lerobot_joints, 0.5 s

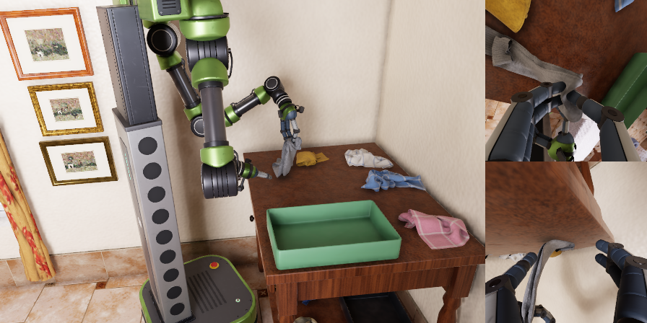R joints -69 -39 117 -66 -77 -17, 319 -64 824, 69 46 -56, -55 83 0, 89, tips 0 -54 146, 12 52 147, -12 53 147. L joints -25 12 108 49 -88 128, 473 -90 954, 1 -28 -96, 0 -96 28, 0, tips 0 8 142, 12 -9 144, -12 -9 144. Torso joints 629. Base. Camera -327 -1252 1542, 39 81 -43, 89 -46 -5
{"right_j1.pos": -68.7, "right_j2.pos": -38.7, "right_j3.pos": 117.4, "right_j4.pos": -66.0, "right_j5.pos": -76.8, "right_j6.pos": -17.1, "right_grip.pos": 71, "right_thumb_x.pos": 0.0, "right_thumb_y.pos": -53.9, "right_thumb_z.pos": 145.7, "right_index_x.pos": 11.5, "right_index_y.pos": 52.5, "right_index_z.pos": 146.8, "right_middle_x.pos": -11.5, "right_middle_y.pos": 52.5, "right_middle_z.pos": 146.9, "left_j1.pos": -24.7, "left_j2.pos": 11.9, "left_j3.pos": 107.9, "left_j4.pos": 48.8, "left_j5.pos": -88.3, "left_j6.pos": 127.7, "left_grip.pos": 0, "left_thumb_x.pos": 0.0, "left_thumb_y.pos": 8.3, "left_thumb_z.pos": 141.8, "left_index_x.pos": 11.5, "left_index_y.pos": -8.6, "left_index_z.pos": 144.5, "left_middle_x.pos": -11.5, "left_middle_y.pos": -9.0, "left_middle_z.pos": 144.3, "t1.pos": 628.8, "forward.pos": 0.0, "left.pos": 0.0, "turn_left.pos": 0.0}

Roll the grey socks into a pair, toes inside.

{"right_j1.pos": -68.7, "right_j2.pos": -38.7, "right_j3.pos": 117.4, "right_j4.pos": -66.0, "right_j5.pos": -76.8, "right_j6.pos": -17.0, "right_grip.pos": 71, "right_thumb_x.pos": 0.0, "right_thumb_y.pos": -53.7, "right_thumb_z.pos": 145.6, "right_index_x.pos": 11.5, "right_index_y.pos": 52.6, "right_index_z.pos": 146.5, "right_middle_x.pos": -11.5, "right_middle_y.pos": 52.6, "right_middle_z.pos": 146.5, "left_j1.pos": -25.2, "left_j2.pos": 16.1, "left_j3.pos": 115.9, "left_j4.pos": 51.7, "left_j5.pos": -89.6, "left_j6.pos": 138.6, "left_grip.pos": 0, "left_thumb_x.pos": 0.0, "left_thumb_y.pos": -13.3, "left_thumb_z.pos": 128.6, "left_index_x.pos": 11.5, "left_index_y.pos": 9.7, "left_index_z.pos": 135.3, "left_middle_x.pos": -11.5, "left_middle_y.pos": 9.4, "left_middle_z.pos": 135.2, "t1.pos": 628.8, "forward.pos": 0.0, "left.pos": 0.0, "turn_left.pos": 0.0}
